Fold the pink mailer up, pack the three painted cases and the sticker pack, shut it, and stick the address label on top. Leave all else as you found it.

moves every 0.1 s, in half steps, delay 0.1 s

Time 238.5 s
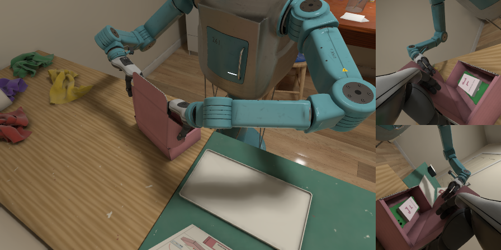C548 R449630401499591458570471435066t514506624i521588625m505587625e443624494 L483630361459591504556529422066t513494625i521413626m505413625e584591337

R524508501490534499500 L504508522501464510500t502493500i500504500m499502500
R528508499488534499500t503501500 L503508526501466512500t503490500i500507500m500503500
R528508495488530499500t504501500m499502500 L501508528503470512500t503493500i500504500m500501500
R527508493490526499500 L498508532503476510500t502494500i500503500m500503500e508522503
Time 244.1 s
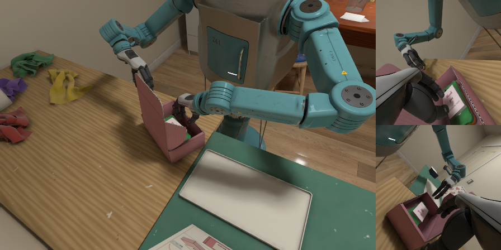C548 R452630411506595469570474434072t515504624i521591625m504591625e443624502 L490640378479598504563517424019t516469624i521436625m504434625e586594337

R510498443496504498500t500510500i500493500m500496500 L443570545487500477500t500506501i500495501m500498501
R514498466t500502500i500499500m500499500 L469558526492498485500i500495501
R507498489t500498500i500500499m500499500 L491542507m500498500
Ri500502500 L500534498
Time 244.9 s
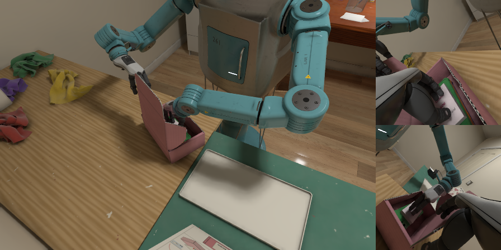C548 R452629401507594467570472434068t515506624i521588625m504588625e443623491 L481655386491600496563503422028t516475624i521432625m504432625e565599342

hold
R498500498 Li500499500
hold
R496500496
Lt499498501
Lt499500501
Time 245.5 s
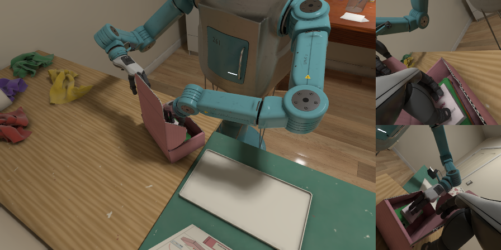C548 R452629401507594467570472434068t515506624i521588625m504588625e443623491 L481655386491600496563503423028t515475624i521432625m504432625e564599342

R498502498 Lt500496499i500503499m500502499
Lt500492498i500506499m500503499
Li500505499
L502524500t500491499i500504500
L502528500
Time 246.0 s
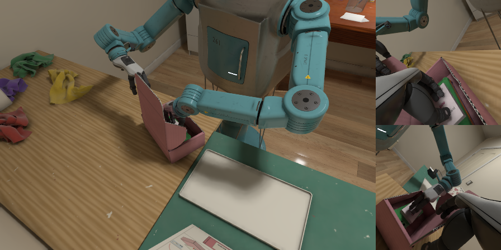C548 R452629401507594467570472434068t515506624i521588625m504588625e443623491 L481655386491600496563502423024t515474623i521435625m504434624e564599342

R502502498498508500500t500501500i500499500m500499500 L504530500t500493499
R508504497494520501500 Lt500494499i500500499m500499500
R514504496492530503500 Lt500496500i500499500
R518504496494534503500 Lt500498500i500498500
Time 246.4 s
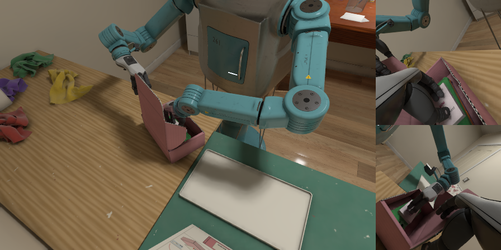C548 R453629401503593464564471429066t515506624i521588625m504588625e444625493 L482655385491600496563503423023t515473623i521436624m504434624e565599342

R519504494494532501500
R519504492494532499500
R521504490494532499500e528528503 Lt500497500i500499500
R525504487494532499500t501500500 Lt501494500i500501500
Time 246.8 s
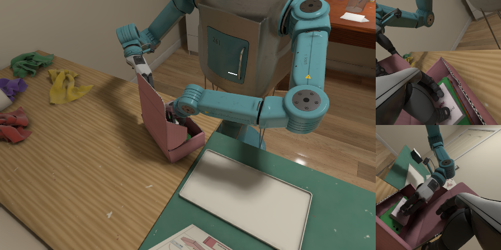C548 R457630400493592461544468416067t514506624i521588625m504587625e447629498 L482656386491600496563502423023t515473623i521436624m504434624e565599342

R526504481494530499500 Lt501493499m500501500
R527504475496524498500t502501501 Li500502500
R527504471496516500500t502502501 Li500501500
R527504467496506502500t503503501 Lt501495500
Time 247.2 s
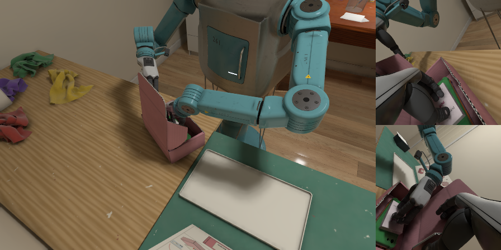C548 R463630396486590459527464411068t513504624i521588625m505587625e454635495 L482656386491600496563502423023t515473623i521436624m504434624e565599342

R508502483502494500500t503502500i500501500m499502500 Lm500499500
R481500514508484497500t504503500 Lt500496500i500499500
R467498532509476495500 Lt500497500
R467498528508472497500 Lt500499501i500498501
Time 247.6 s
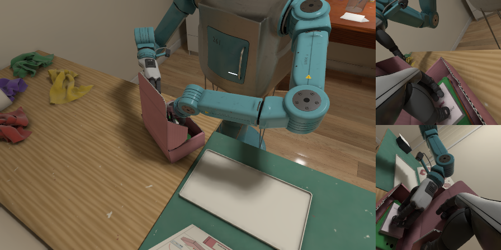C548 R463630396488591461532466412068t516505624i521588625m504588625e454635493 L482655385491600496563502423023t515473623i521436624m504434624e565599342

R468500520504472500500t500502500
R470500517504472502500 Lt500498500
R475500513504476502500t499500500
Rt498499500 Lt500499500m500499500
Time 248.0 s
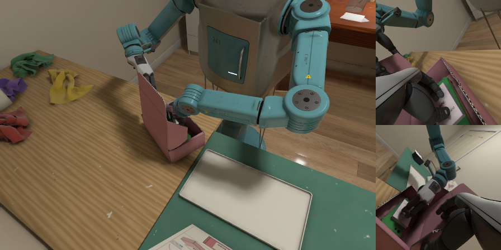C548 R458630401496593463550470419067t517507624i521588625m504589625e447629497 L482655386491600496563502423023t515473623i521436624m504434624e565599342

Lt500500501i500497501m500499501
Rt499499500 L502530500
Lt500498500
Lt500499501
hold
R498504498 Lt500500501
Li500496501
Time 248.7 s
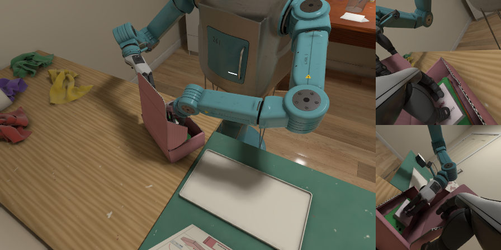C548 R457630401497593463553470420068t515506624i521588625m504589625e446628497 L482655386491600496563502423023t515473624i521436625m504432625e565599342

hold
Lt500501501
hold
R498496500500502498500t500502500i500498500m501498500
R504470514503508494500t500505500i500497500
R509444527507514487500t500502500i500498500 L502526500m500499500
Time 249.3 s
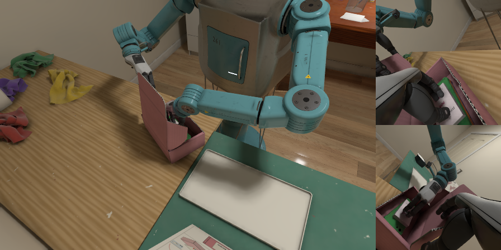C548 R457629401498593463551470420066t515506624i521588625m504588625e446628498 L482655386491600496563502423024t515473624i521436625m504432625e565599342

R500448534506520479500t500502500i500498500m500499500 L504504502502504502500t500502501i500496501m500498500
R488468538503524475500t500509500i500493500m500496500 L510474501501508506500t500503501i501495501
R478482539503524473500t500502500i500499500m500499500 L523444489505508511500t501509500i501490500m500492500
R476488539501524474500t500509500i500495500m500496500e511508543 L540426475512504515500t500514500i500486500m500487500e566474479
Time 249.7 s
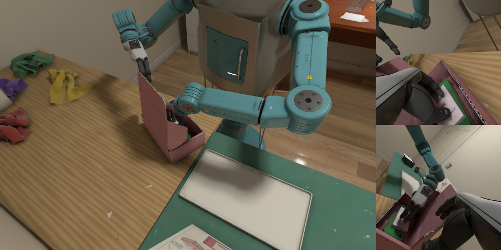C548 R457619409506594466533466412056t515513625i521582625m504585625e444625502 L483652386489599496560504420029t515475625i521431626m504431625e566598341

R475496531499526474500t500496500i500502500m499500500 L556430458518498514500t500514500i500486500m500486500e593478482
R474504523497526474500 L564436443522490516500t500510500e612486490
R477510511493526475500m500501500 L571444434522482514500e623486498
R480514498491528477500 L573454430521474510500e621482507
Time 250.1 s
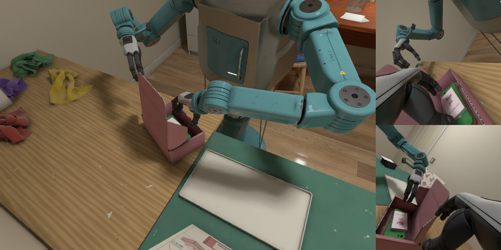C548 R452618415518591462508460409058t515511625i521583626m504584625e447627511 L494637376477597508562521424058t515489625i521417626m504416625e585594337

R481516492489528477500 L568460428521470508500e610480516
R481516492489528477500 L559464431523470508500e595480522
R481516492489528477500 L540472443527474503500
R481518492490528479500 L519484454528476499500
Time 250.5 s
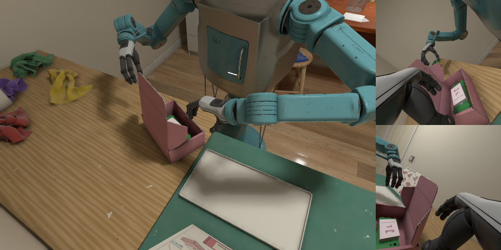C548 R448621414524584451482454413059t515510625i521584625m504584625e454633515 L508628362469593518575536444060t515490624i521416626m504416625e608589340

R481518492490528479500 L508490459530478499500
R483516494490526479500 L506490459532478498500
R490510497494516487500 L502490460532476496500
L490492461530476497500
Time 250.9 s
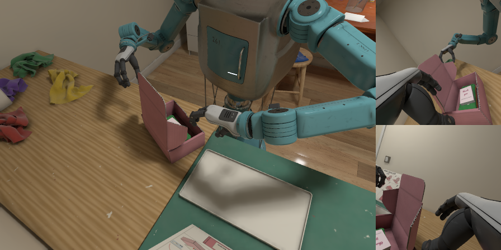C548 R445624412526575440459452422059t515510625i521584625m504584625e462639516 L510625353465588533583545467060t515490624i521416626m504416625e614589342

L458498462530476499500
L426502464530474499500
L412504466528474499500
L416502469524476499500e434516485
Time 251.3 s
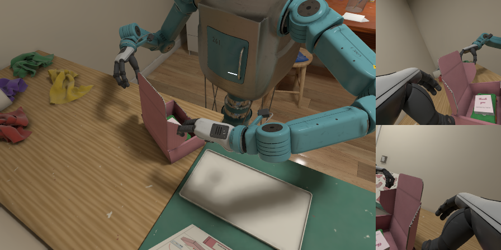C548 R444624412526575440458453423059t515510625i521584625m504584625e463640516 L498624346460579546587548493060t515490624i521416626m504416625e608593341

L448502482516484500500
L481502492
hold
hold
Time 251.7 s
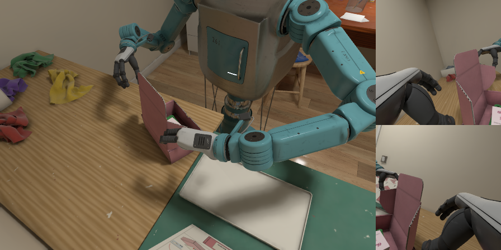C548 R444624412526575440458453423059t515510625i521584625m504584625e463640516 L489624342456575549588548506060t515490624i521416626m504416625e599595339

L500500502
hold
R502500500 L500500500
hold
R502500500
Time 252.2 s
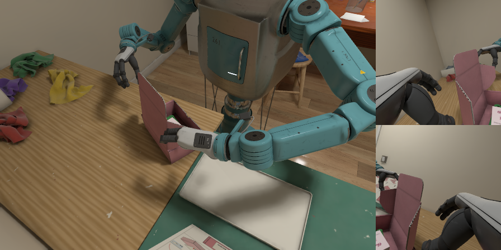C548 R444624412526575440458453423059t515510625i521584625m504584625e463640516 L489624342455575549587548506060t515490624i521416626m504416625e599595339

hold
hold
R514500480 L489500523
R530500458498498500500 L477500545
R535500454498496502500 L475502549498500500500
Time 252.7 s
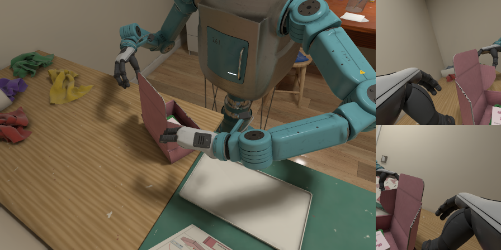C548 R446624410526575440458453423059t515510625i521584625m504584625e463640514 L488624344455575549587548506060t515490624i521416626m504416625e599595339

R534502460498496504500 L479502547496502502500
R532502464498494504500 L481500544496506502500
R533502468501490506500 L483502542496510502500
R531502470501486508500 L486502540492514503500
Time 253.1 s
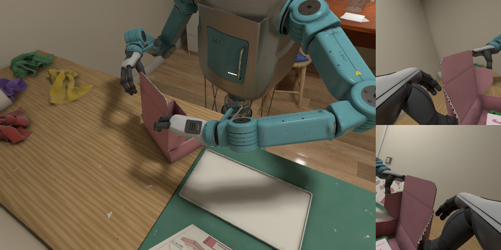C548 R453624401527575440462451422060t515509625i521584625m504584625e464642506 L484624354456575548587549503060t515491624i521416626m504416625e596595338

R530502477499484508500 L490502535492516503500
R519502486499490506500 L492502521494510503500
L497502508498504502500
hold
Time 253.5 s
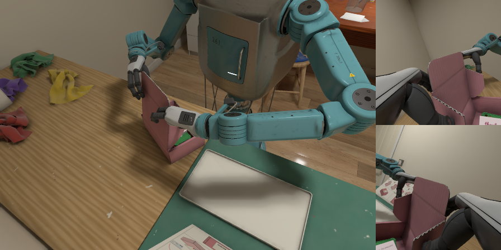C548 R459625396528577443472449418061t514509624i521584625m504584625e463642502 L481625361459577549586551493061t515492624i521416626m504416625e592597338

R500500500
R502500500498498500500 L500502502500502500500t501498500
R513506507493494509500t501502500 L511506509493508509500e508506503
R524512513488488517500 L520510516488512519500
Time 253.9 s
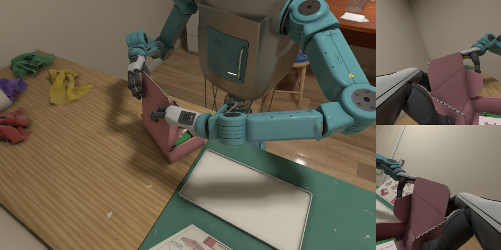C548 R459625396528577442473449418061t514508624i521584625m504584625e463642502 L481625362459577549586551492061t515492624i521416626m504416625e592597338

R530516517485486524500e520510538 L526514519487512526500
R530518517481488524500 L526520521487512528500
R528520517478490523500t502501500 L526522519487512528500
R528522517478490523500 L526524517487512528500t502498500
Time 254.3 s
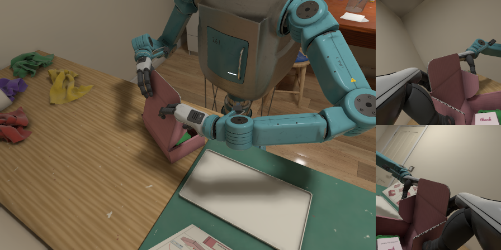C548 R464628399521574436489437423060t514509624i521584625m504584625e466643510 L486627365450574546575563479060t515491624i521416626m504416625e598604341

R526524515480488522500 L524524515485512528500e521550528
R522526514485486524500 L522526516485514524500e513552531
R515526512489484525500 L517524512482516520500t501499500e505544526
R513522511493484527500t502501500 L515524508480516518500
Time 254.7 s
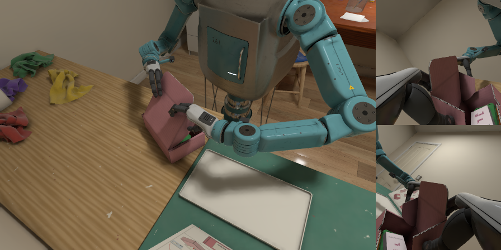C548 R469632403515568428508426433060t515509624i521584625m504584625e468641520 L491632368440568543558573465059t515490624i521416626m504416625e602614347

R511520509495484527500 L513522509477516515500
R511518507497484525500 L511518507477516513500
R507512505500490516500t500502500 L506512503485510508500t499500500
Rt499502500
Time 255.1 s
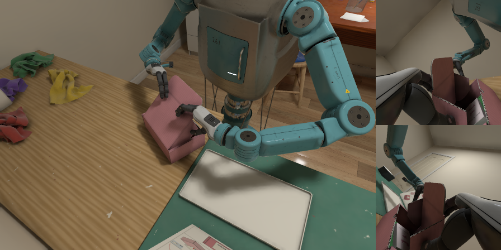C548 R472637405510567426530427438061t517509624i521585625m504584625e462637524 L494636370437567539544573447060t516490624i521415626m504416625e602618349

hold
hold
R499476508501492488500t498499500i501502500m500503500
R498450516501488476500 Lt498499500
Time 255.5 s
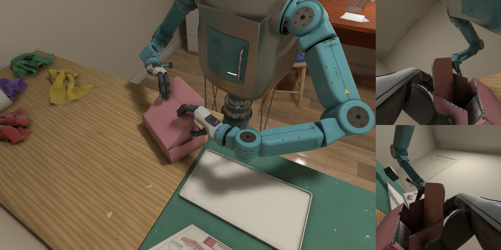C548 R472637405510568427533429438061t516509624i521585625m504584625e462636524 L495637370437567539543572445060t516491624i521415626m504416625e602618349

R500436514501490474500t499492500i500508500m500508500 Li500501499
R507430509500496478500t500487500i500512500m500512500 Li500502499
R516420496501506488500t500483499i500516499m500516500
R525416485500516496500i500511499e488504463
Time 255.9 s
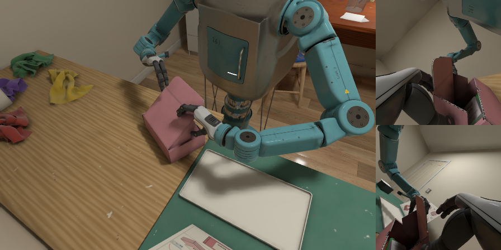C548 R473624408526565428524424440076t515502625i521593626m504592625e457632524 L495637370437567539543572445060t515491624i521415625m504416625e602618349

R539430468500516498500e512534430
R551450452500510498500e529550402 Li500501501
R562468441
R566482438498502500500
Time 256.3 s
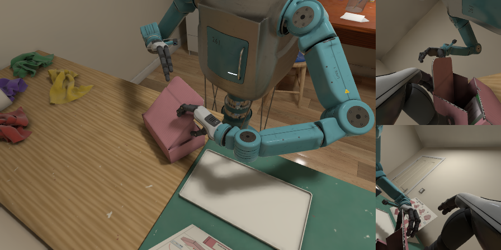C548 R481610401520565427517424437096t515490623i521604625m504604625e458637510 L495637370437567539543572445060t515491624i521415625m504416625e602618349

R561500449 Lt500499500i500502500
R551514466 L496498498498502498500t501501501i501500500m500498500
R535524486 L484488484492506487500i500499500
R520526502 L468478469487510475500t501501500
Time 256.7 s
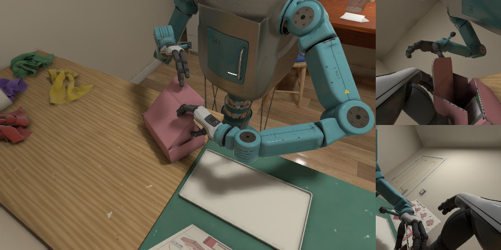C548 R493609390519564426516423438096t515490623i521604625m504604625e467644493 L494637370437568539543571444061t515491624i521416625m504415625e602618349

R513528509 L448482470483514470500t500501500
R513530509t501499500 L433492479480514468500m500501500
R513530509 L428500488480512468500t500498500i500502500
R513528509t502498500 L433506495480508468500t500493500i500505500m500503500
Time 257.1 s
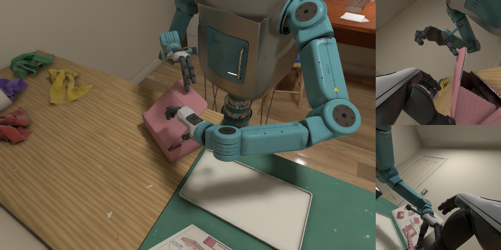C548 R497615391519564426516423438096t514491624i521604625m504604625e471646497 L485635364456583535550555433063t515492625i521415626m504414625e584611343

R511528509 L445514510479504470500t500500499i500501500m500501500e415458497
R511528509 L454520523475500473500i500498500
R511530507 L459522529473496473500t500503500m500499500
R509530507 L461524530473496473500
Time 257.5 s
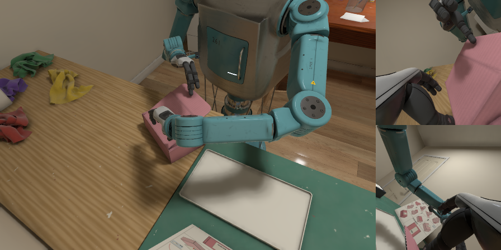C548 R500621393519564426516423438096t516491624i521604625m504604625e474648502 L473638366478595522557531424059t515491624i521416626m504416625e565602343

R507530505t500497499 L461526532473496473500
R509532505 L463526530475498475500t500502500i500498500m500497500
R509532505 L476526519484498484500
R506532503 L493526507
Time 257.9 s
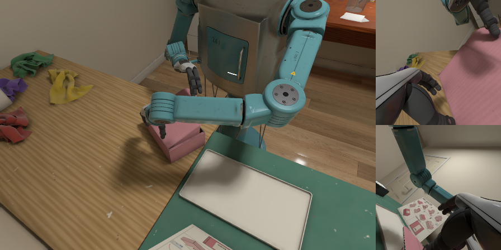C548 R502627394519564426516423438096t515490624i521604625m504604625e476648507 L466644372498600502562503422062t515492625i521414626m504414625e550597347

R504530504 L502526500
R504530504 L502524500
R504518502 L500514502
L502514500
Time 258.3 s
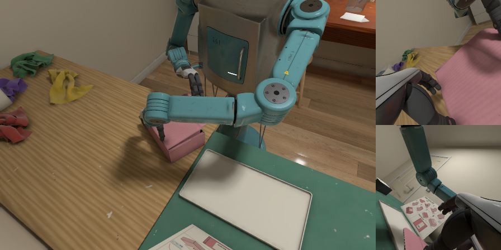C548 R503634395519564426516423438096t515489623i521604625m504604625e477648511 L465648372500600500563500422066t515494624i521414625m504412625e548598348

R498502498
Li500498500
R498504500t501500499
R500518500 L502516500i500498500
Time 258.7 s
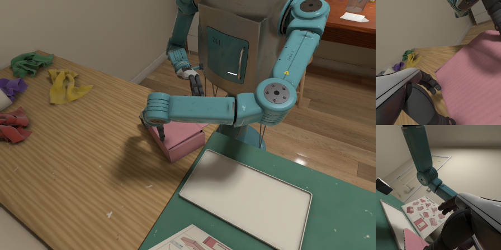C548 R503635395519564426516423438096t516488623i521604625m504604625e477648511 L465648372500600500563500422066t515494624i521414625m504412625e548598348

R502534500 L500518500
R502544500
R502546500t498501500 Lt500498500i500497500
R502550500502502500500t499501500
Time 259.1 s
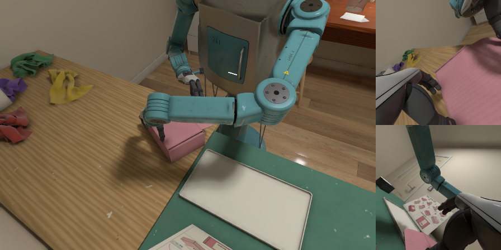C548 R504641396519564426516423438096t514491623i521604625m504604625e477647514 L465648372500600500563500422066t515495624i521414625m504412625e548598349

R502552500 Li500496500
R498550498t500498499
R496544496t502499500 L502518500
R487518491t505499500 L504518502
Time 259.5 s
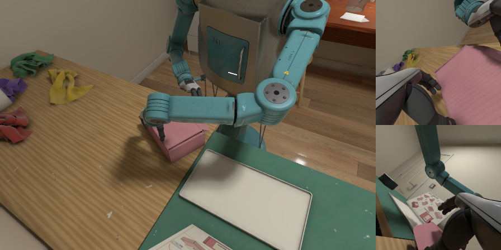C548 R504651396519565426516424437094t516495623i521604625m504604625e477647516 L465648372500600500563500422066t515494624i521414625m504412625e548598349

R478486486t502500500 L506518503t500498500
R476470485t498501500 L509518505i500496500
R476464483 L509518505t502498501
R476462483 L509518505t504498501
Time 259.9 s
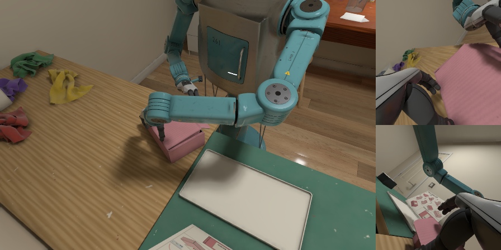C548 R501649394519565427515424437096t525491623i521604625m504604625e475646514 L465648373499600500563500422066t512494624i520412625m504412625e549598348

R478460484t492503500 Lt505498501
R483458488t490503500 Lt506498501
R485458490t489503500 Lt507498501i502498501
R483460488t490502500
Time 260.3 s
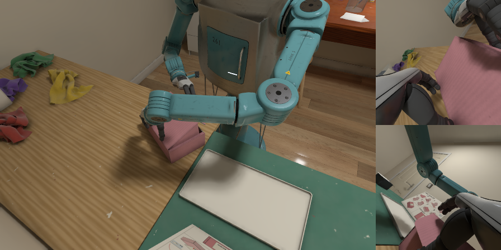C548 R498641392519565426515424437096t522493623i521604625m504604625e472646511 L465648373499600499563499422066t511493624i520411625m504412625e549598348

R476466485t491502500 Lt508499500i503499500
R468478481 Lt505498500i502501500m500501500
R466490480t493501500 Lt504492500i501506500m500503500
R476496485 Lt504486500i501510500m500505499
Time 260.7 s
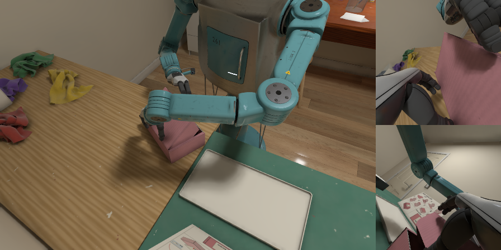C548 R493636389519565426515424437095t516494623i521604625m504604625e469645507 L465647372499600499563500422066t511493624i520412625m504413625e549598348

Lt504489500i501508500m500503499
Lt505494500i501506500m501500500
Lt505501500i501504500
Lt506502501i502503501m500498501
Rt497501500 Lt506503501i502502500
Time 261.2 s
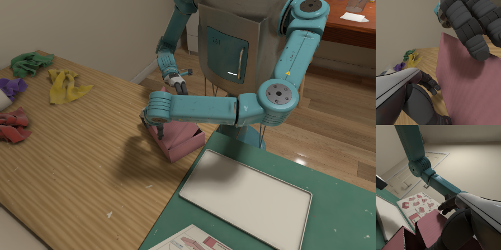C548 R491636387519565426515424437095t514494623i521604625m504604625e466644506 L465648373498600500563501422058t509487624i519413625m505415625e549598348

Lt506504501m500498500
Li502501500
Rt498500500
Lt506505501i502500501
hold
Rt498501500
Rt499501500
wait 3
